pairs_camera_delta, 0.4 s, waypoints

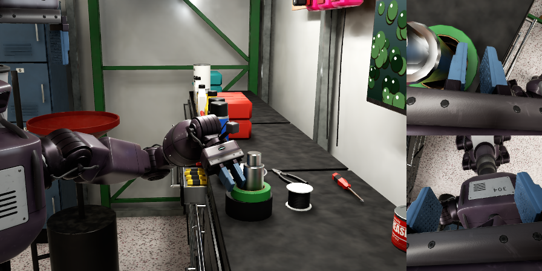R -264 -115 617, 0 97 25, -70 18 -69, 94. L 78 115 1015, 42 77 -49, -90 26 -36, 20. Camera 451, 0 -97 -24

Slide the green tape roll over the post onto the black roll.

R: position x=+0 y=+0 z=+0 | L: position x=-21 y=-31 z=+2 rotation rx=+0.1 ry=+0.0 rz=+0.0
